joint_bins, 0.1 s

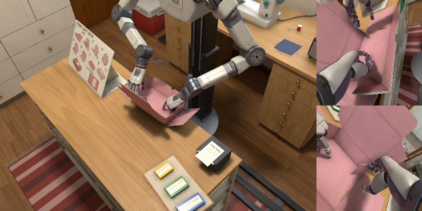R joints 29 24 -83 102 -9 -58 66, 411 32 908, 13 6 -99, 89 44 14, 59, tips 15 9 125, 21 82 126, 4 85 126, -13 84 122, -28 86 109. L joints -23 32 -13 107 41 -44 -31, 324 228 853, -3 3 -100, -74 67 4, 0, tips 33 -78 94, 27 -111 121, 5 -40 64, -10 -38 59, -22 -37 55. Torso joints 921. Base. Camera 955 1000 2092, -36 -53 -77, -77 63 -7

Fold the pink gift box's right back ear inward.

128 129 128 131 128 126 129 161 128 128 128 128 128 128 128 128 128 128 128 128 128 128 128 128 128 128 128 128 128 128 0 128 128 128 128 128 128 128 128 128 128 128 128 128 128 128 129 128 128 128
